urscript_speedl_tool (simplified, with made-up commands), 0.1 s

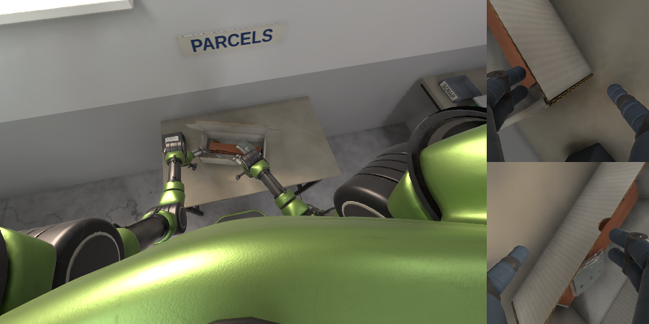R -13 920 333, -39 82 43, -56 -58 60, 88, tips 0 -53 146, 12 52 147, -12 52 146. L -250 954 392, 44 82 37, -63 57 -53, 88, tips 0 53 146, 12 -53 147, -12 -52 147. Base. Head -12 69. Camera 1814, 0 93 36, 100 0 0

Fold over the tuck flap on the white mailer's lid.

right: speedl(in_tool([0.000, 0.000, 0.000, 0.00, 0.00, 0.00]), a=5)
right: rq_move(77)
right: set_thumb([0.000, 0.000, 0.000])
right: set_index([0.000, 0.000, 0.000])
right: set_middle([0.000, 0.000, 0.000])
left: speedl(in_tool([0.031, 0.048, -0.023, 0.01, -0.06, -0.14]), a=5)
left: rq_move(76)
left: set_thumb([0.000, 0.000, 0.000])
left: set_index([0.000, 0.000, 0.000])
left: set_middle([0.000, 0.000, 0.000])
set_base([0.000, 0.000, 0.00])
set_head([0.00, 0.00])
